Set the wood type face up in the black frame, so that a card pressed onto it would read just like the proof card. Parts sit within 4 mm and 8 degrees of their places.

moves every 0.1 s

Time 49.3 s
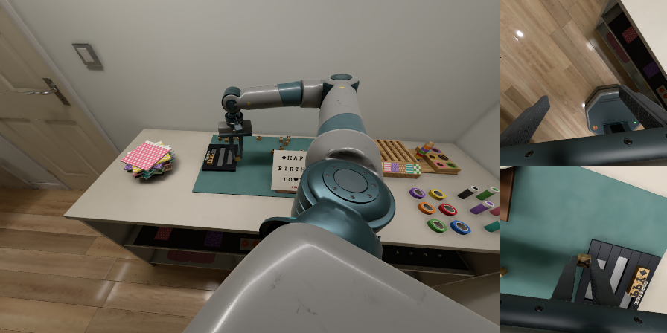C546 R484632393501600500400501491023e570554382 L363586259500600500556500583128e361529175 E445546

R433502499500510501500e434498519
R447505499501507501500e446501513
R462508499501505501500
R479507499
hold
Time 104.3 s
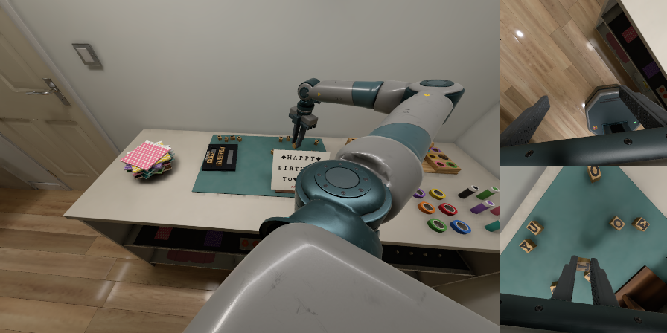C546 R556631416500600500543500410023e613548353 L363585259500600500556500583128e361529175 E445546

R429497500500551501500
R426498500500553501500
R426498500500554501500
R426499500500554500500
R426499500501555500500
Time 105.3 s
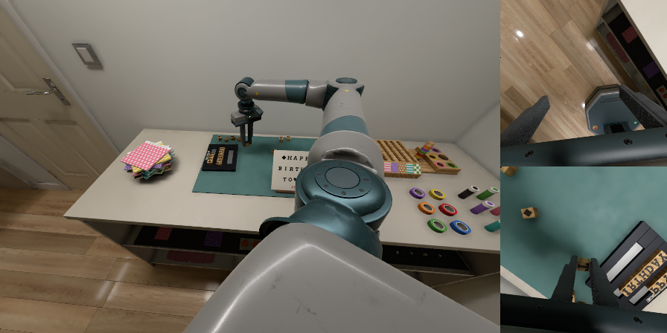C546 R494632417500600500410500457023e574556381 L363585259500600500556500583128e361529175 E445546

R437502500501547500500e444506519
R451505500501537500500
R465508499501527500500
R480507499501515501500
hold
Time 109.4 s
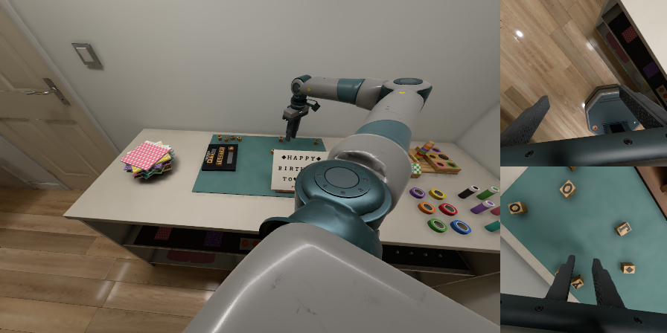C546 R557633430499600500424499435032e605550361 L363585259500600500556500583128e361529175 E445546

R582499511501479499500
R578500510501480499500
R571502508501482500500e511500489
R556505506500485500500e505503495
R540507504500489499500e502503497
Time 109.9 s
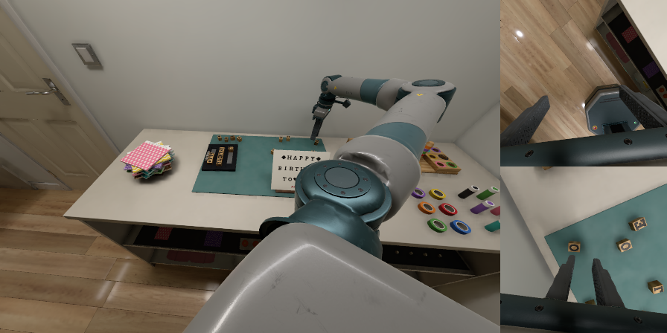C546 R589634435499600500445499416032e612549355 L363585259500600500556500583128e361529175 E445546

R523505502e500504500
Re499502501
hold
R501499499
hold
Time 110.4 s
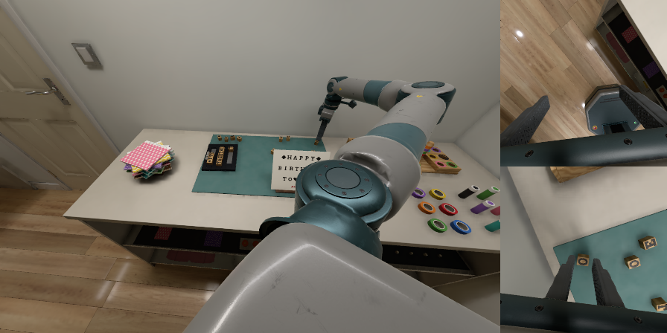C546 R595635436500600500450500414032e612550354 L363585259500600500556500583128e361529175 E445546

hold
R500508499500499500500
R500516499
R500520499
R500517499
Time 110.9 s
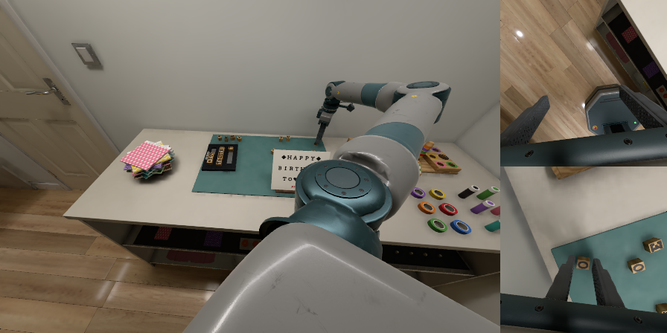C546 R595640436500600500450500413032e611550355 L363585259500600500556500583128e361529175 E445546

R500510499
R500504498501500500487
hold
hold
R500499499
R500497499500500500494
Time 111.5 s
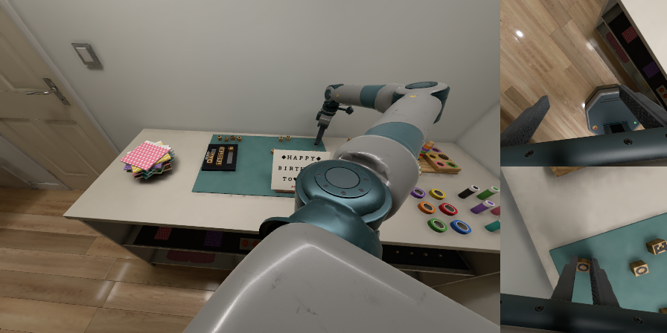C546 R594643436500600500450501413023e611550356 L363585259500600500556500583128e361529175 E445546

R500486499
R498474499
R489468496500503500500
R476470493500506500500
R456478490500511500500e498500503
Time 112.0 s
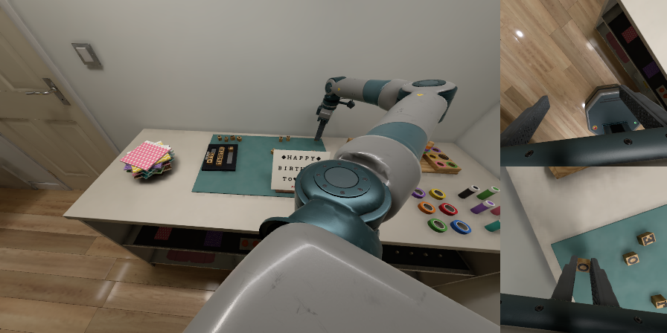C546 R591634435500600501448501415023e612549354 L363585259500600500556500583128e361529175 E445546

R439487488500515501500
R426494486500518501500
R421497484499520501500
R419498483499521501500
R418498483500522501500
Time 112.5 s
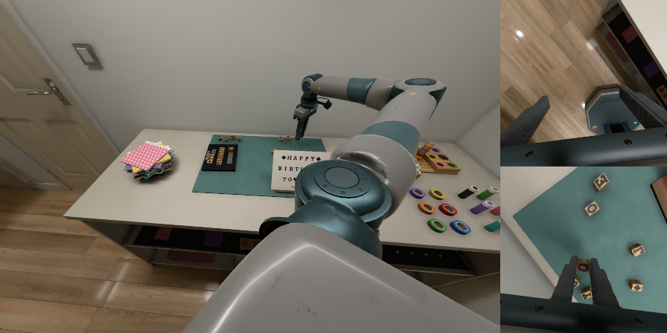C546 R562632430500600500428500431023e607549359 L363585259500600500556500583128e361529175 E445546

R417499483500522501500
R417499483500522500500
R417499483500521500500
R417499483500521500500
R417498483500521501500
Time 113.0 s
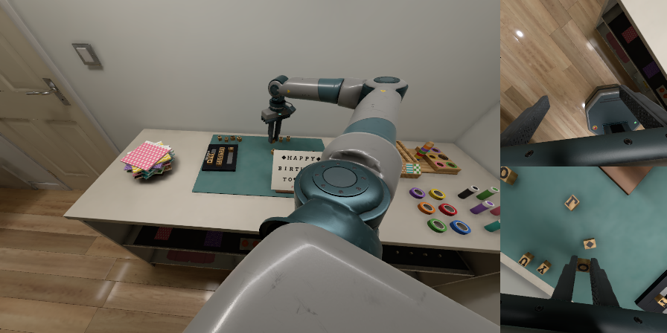C546 R527632423501600500410501456023e593552370 L363585259500600500556500583128e361529175 E445546

R417498482500522501500
R417498483500522501500
R418499483500521501500e440510528
R423500484500520501500e440508525
R430502485500518501500
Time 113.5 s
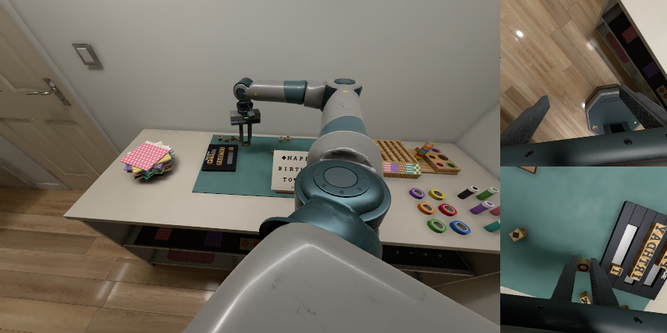C546 R493632416500600500401500486023e571557382 L363586259500600500556500583128e361529175 E445546

R445506488501514500500
R461508491501510500500
R478507495
R491504497500503501500
hold
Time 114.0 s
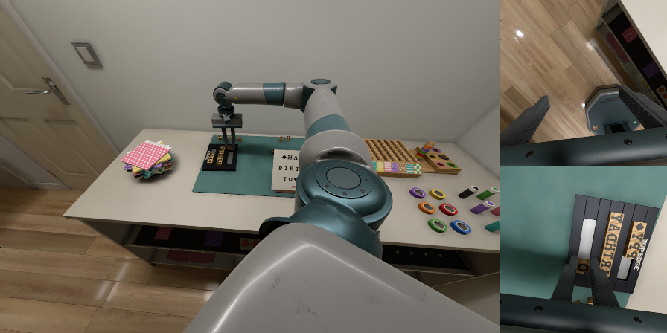C546 R477634413500600500400500500023e557559386 L364585259500600500556500583128e361529175 E445546

hold
R500498499
hold
hold
hold
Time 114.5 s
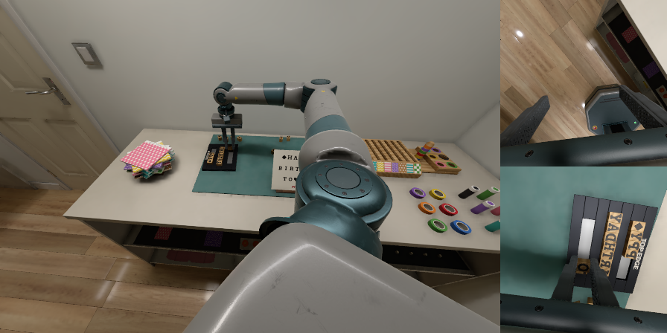C546 R476634413500600500400500501023e557559386 L364585259500600500556500583128e361529175 E445546

R500498499
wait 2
R500506498
R501514497500500499500
R501517497
R501514498
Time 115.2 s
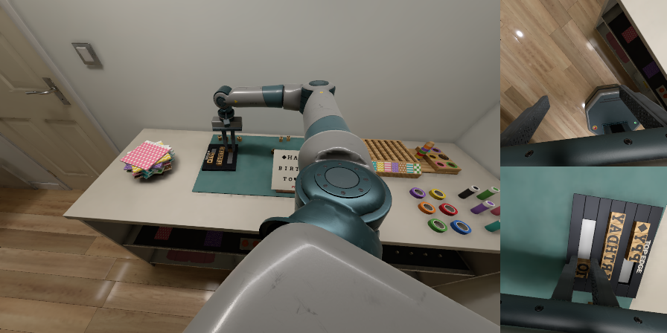C546 R476639412501600500400501501023e557560386 L364585259500600500556500583128e361529175 E445546

R500511500
R500508502
hold
hold
hold
hold
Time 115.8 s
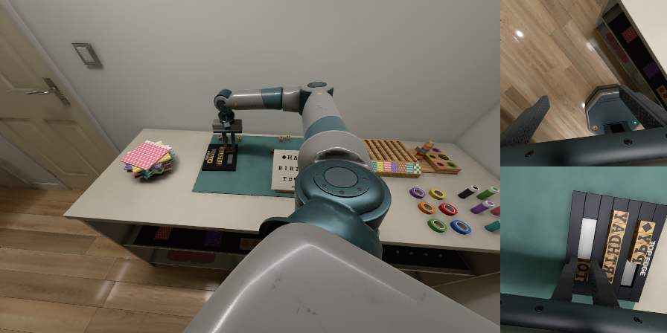C546 R476642413501600500400501501023e556561386 L364585259500600500556500583128e361529175 E445546

R500500500501500500510
R500500500501500500509
hold
R501499499
R501492499
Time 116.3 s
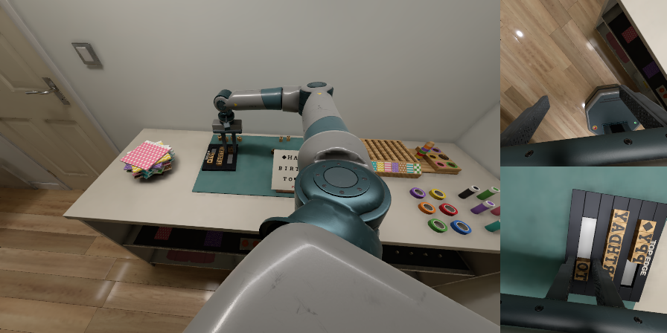C546 R476642413501600500400501501032e556561386 L364585259500600500556500583128e361529175 E445546

R501482499
R498475501500495501500
R496475505500487500500
R491481513500475500500
R487488520500461500500
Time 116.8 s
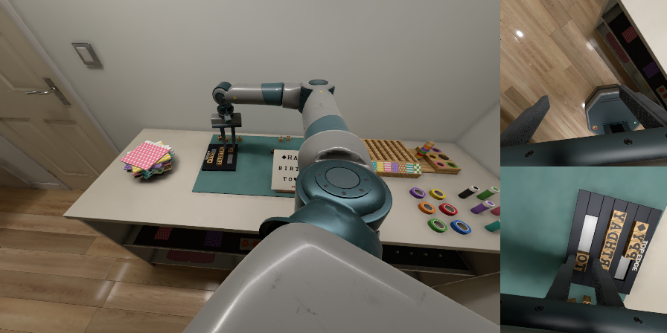C546 R475634415500600500401500488032e555559387 L364585259500600500556500583128e361529175 E445546

R483493527500451500500e472499505
R481496530500445500500e468498505
R480497531501442500500
R480498531501441500500
R481498532501441500500
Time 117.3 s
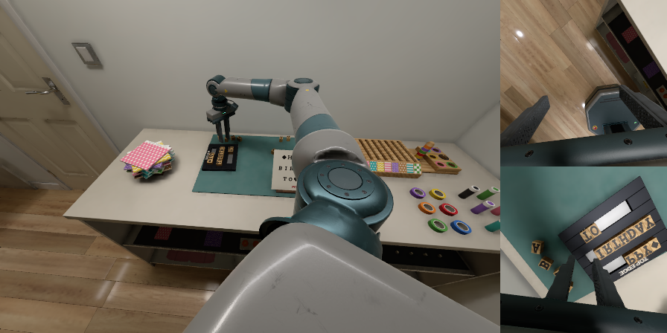C546 R467633428500600500438500422032e543559388 L364585259500600500556500583128e361529175 E445546

R481499532501441500500
R481499531501441500500
R481500529501444500500
R483502526501450500500
R487505521501461500500
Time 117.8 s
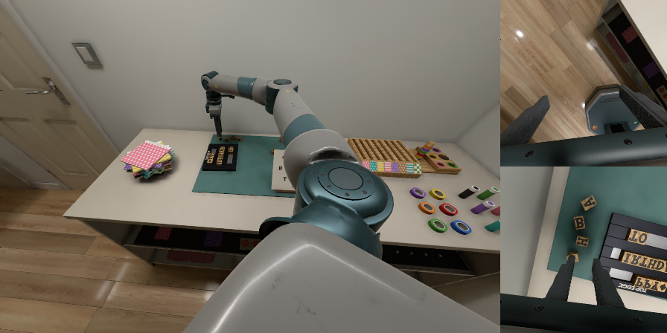C546 R459633441500600499515499401032e526560388 L364585259500600500556500583128e361529175 E445546

R491507514501472500500
R496505507501484500500
hold
hold
hold
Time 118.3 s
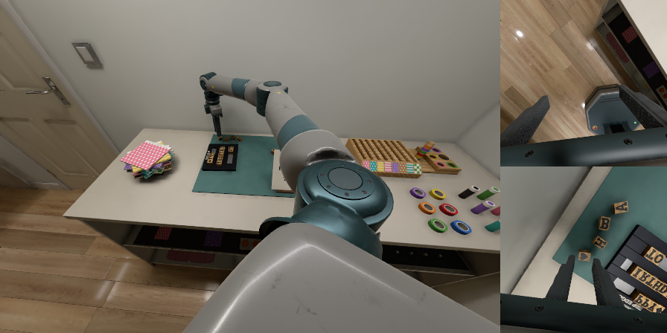C546 R457635445500600500540500408032e520561388 L364585259500600500556500583128e361528174 E445546

hold
hold
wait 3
R502507498
R502516498500499500500
R502520498
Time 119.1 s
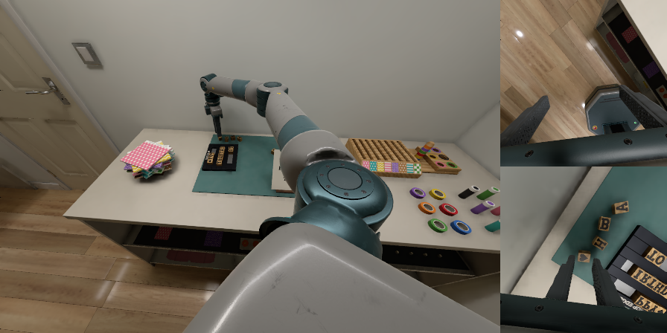C546 R457638445501600500540500408032e521562388 L364585259500600500556500583128e361529175 E445546

R500517499
R500510499
R500504498501500500487
hold
hold
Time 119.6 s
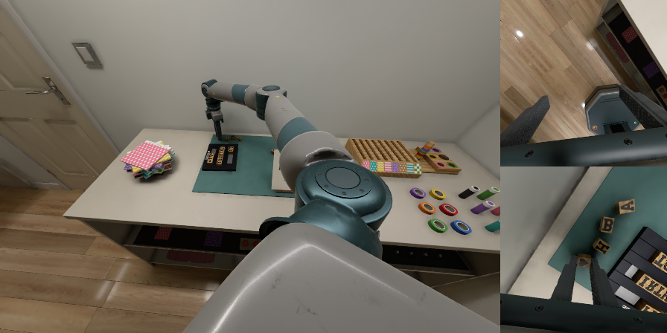C546 R457643445501600500540500409023e520564387 L364585259500600500556500583128e361529175 E445546

hold
R500496499500500501494
R500486499
R501474498500499500500
R505468490500492500500
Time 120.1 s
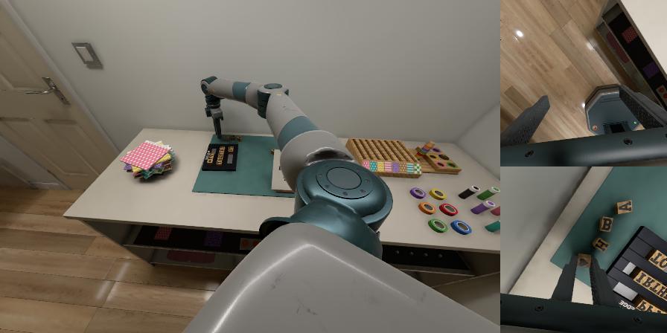C546 R457638444500600501541501409023e521563388 L364585259500600500556500583128e361529174 E445546

R511470479500484500500
R518478465500470500500
R525486452499459500500
R530493443499450499500e556492498
R532498438498447499500
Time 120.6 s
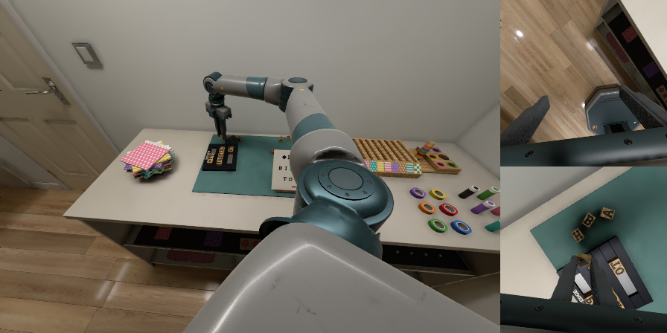C546 R466631428500600502580501440023e540559388 L364585259500600500556500583128e361529174 E445546

R531501439498448499500
R529503443498452499500
R523507455498461499500
R517509467499472499500
R509508480499484500500
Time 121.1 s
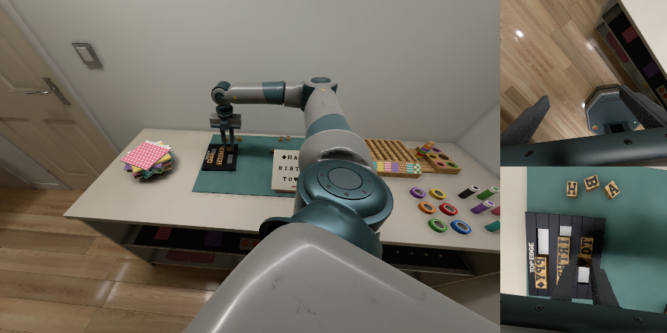C546 R476633409500600501600500495023e557558386 L364585259500600500556500583128e361529175 E445546

R504504490499492500500
hold
R501499498
hold
hold
R500507499
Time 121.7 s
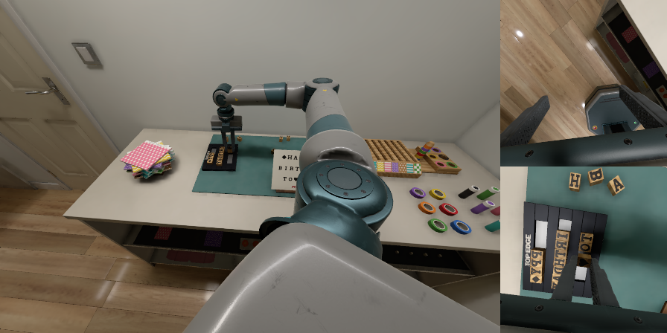C546 R477634408500600500600500499023e559558386 L364585259500600500556500583128e361529175 E445546

R500514499
R501517499
R501515499
R501511500
R500508501
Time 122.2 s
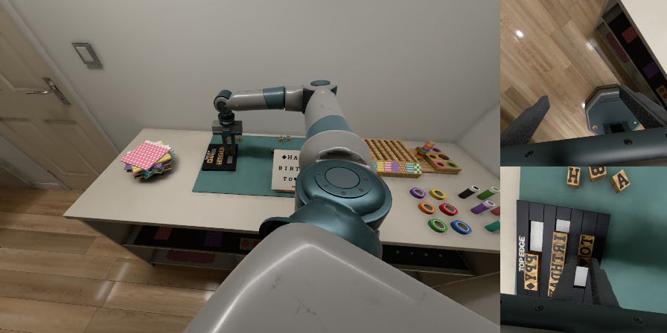C546 R477641408500600500600500499023e558560386 L364585259500600500556500583128e361529175 E445546

R501505501
hold
hold
R500499499
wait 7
R500499499500500500510
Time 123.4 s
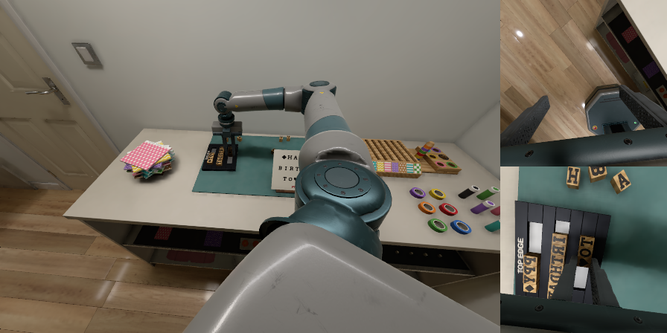C546 R477642409500600500600500499023e558560386 L364585259500600500556500583128e361529175 E445546

R500499499500500500509
hold
R501492499
R501482499
R507476503501505501500
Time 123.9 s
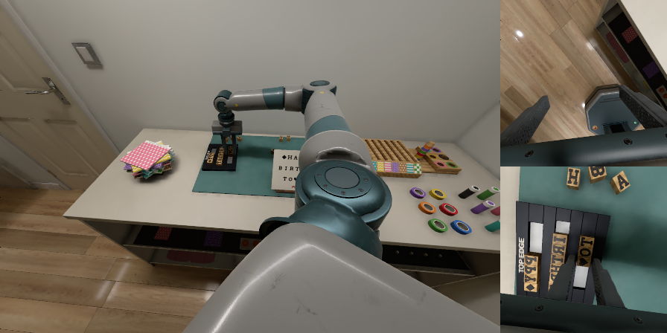C546 R477640409500600500600500499032e558560386 L364585259500600500556500583128e361529175 E445546

R517477507501512501500
R533482515501524502500
R548488523500535503500
R561493529501544504500
R569496533501550504500
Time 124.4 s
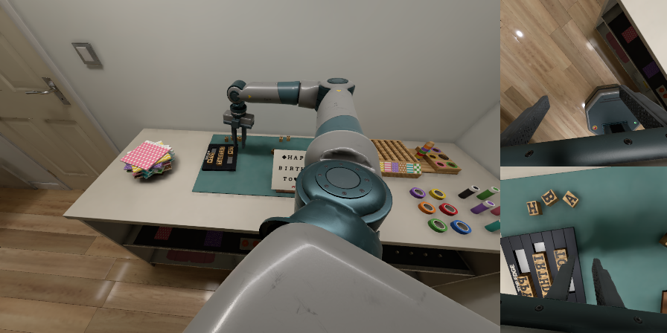C546 R491633416497600501593503464032e571557382 L364585259500600500556500583128e361529175 E445546

R572497535503553503500
R574498535503554503500
R574498535504554502500
R574498535504553502500
R571499534504551501500
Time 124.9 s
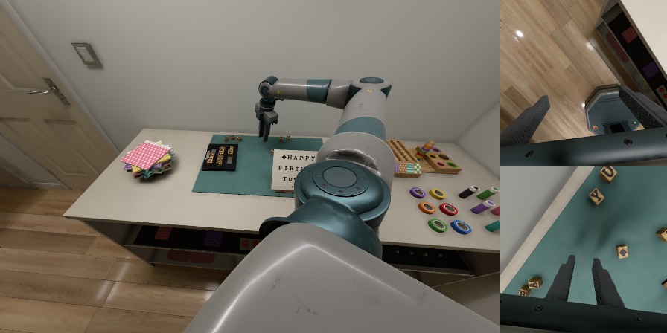C546 R518633430496600507547508412032e589553373 L363585259500600500556500583128e361529175 E445546

R566501532505548501500
R555503526504540500500
R541505519503530500500
R526504512502519500500
hold
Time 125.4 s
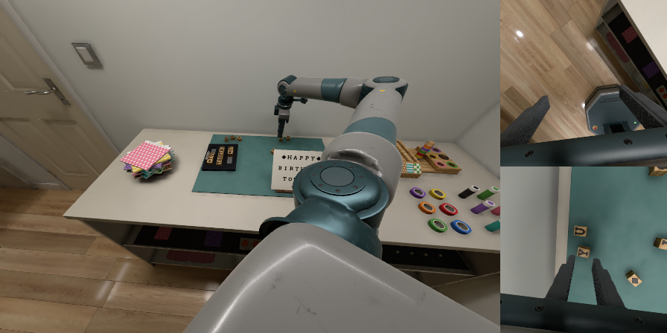C546 R543635442501599513486513402032e595552369 L363585259500600500556500583128e361529175 E445546

R505500501
hold
hold
hold
R500507499
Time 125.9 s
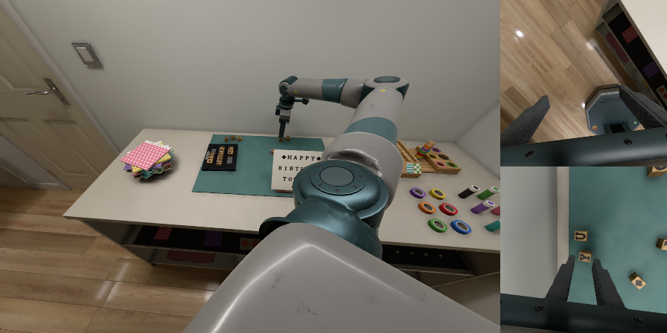C546 R544635443502599514484514402032e596552369 L363585259500600500556500583128e361529175 E445546

R500516499
R500520499
R499517499
R500510499
R500504499501500500487
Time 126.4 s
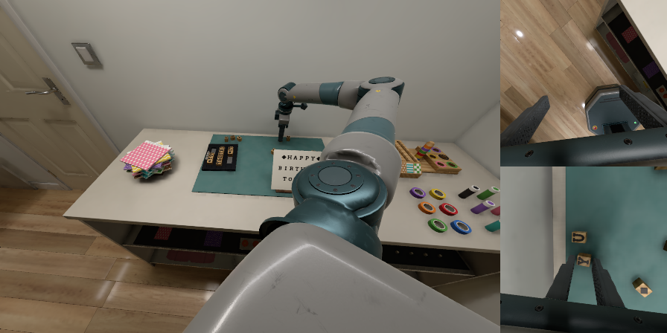C546 R544642443502599514484514402032e594552370 L363585259500600500556500583128e361529175 E445546

hold
hold
hold
R500497499500500500494
R500486499
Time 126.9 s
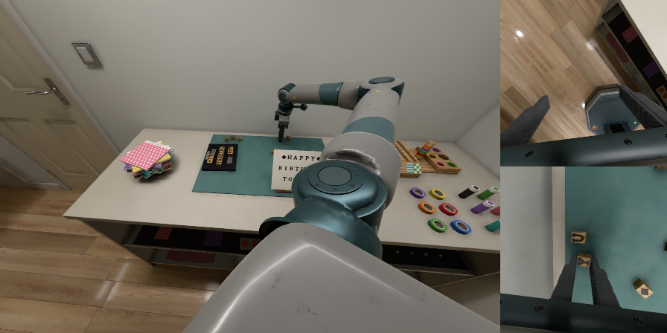C546 R544642443502599514484514402024e594552370 L363585259500600500556500583128e361529175 E445546

R499475498500499500500
R490468493500493500500e503501498
R478469486500484500500
R461478476500472499500
R447486468499461499500
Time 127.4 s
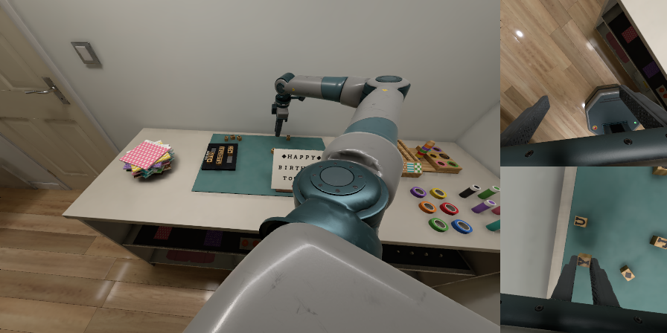C546 R535630438500599515505515401024e596551369 L363584259500600500556500583128e361528175 E445546

R435494462499453500500
R429497458499449500500
R427498457499447500500
R427498456499446500500e469506519
R427499456499446500500e463506522
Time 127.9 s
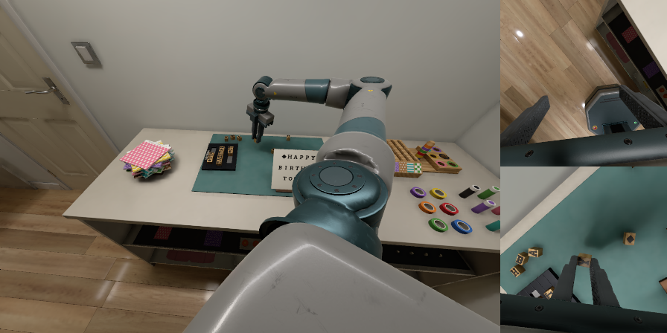C546 R506630421491599510571513431024e588554374 L363584259500600500556500583128e361529175 E445546

R427499456499447500500e459506523
R431501459499450500500e456506523
R438502463500455500500
R452505471500464500500
R465508478500474500500
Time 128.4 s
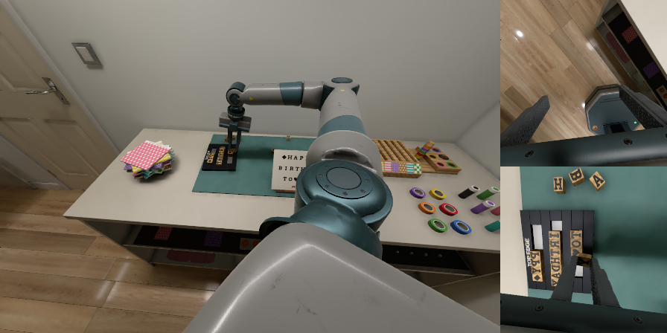C546 R480632406488599502599512490024e572556382 L364585259500600500556500583128e361529175 E445546

R481507486500485500500
hold
R498500497
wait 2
R500499499500500500500
hold
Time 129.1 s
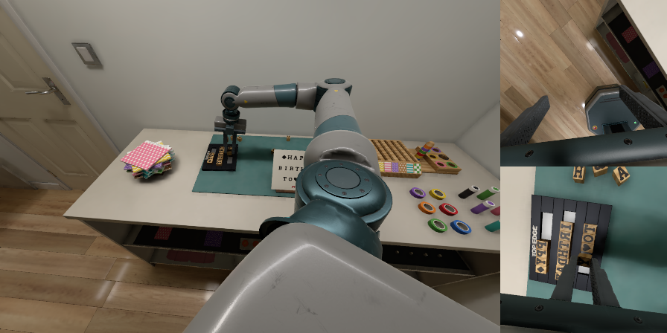C546 R476634404488599500599512499024e567558383 L364585259500600500556500583128e361529175 E445546

R501503499
R501511499500500499500
R501516499
R500515499500500499500
R500512499
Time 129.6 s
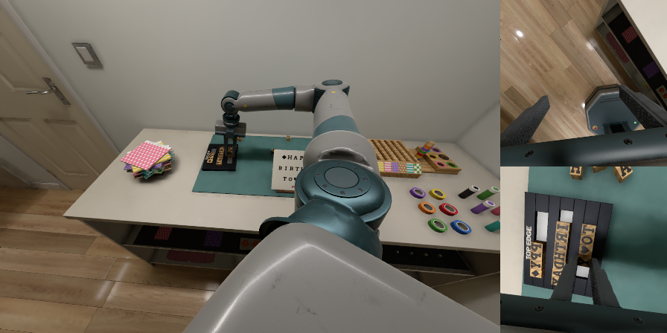C546 R476639404489599500599511499024e566559384 L364585259500600500556500583128e361529175 E445546

R500509501
R501507501
hold
R500501500
hold
hold
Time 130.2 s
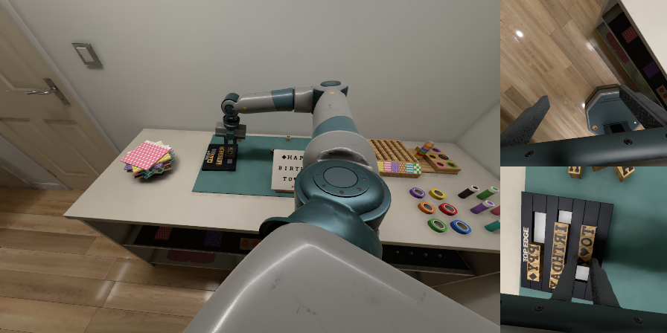C546 R476641404489599500599511499023e566560384 L363585259500600500556500583128e361529175 E445546

R500499499
hold
hold
hold
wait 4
R500499499500500500510
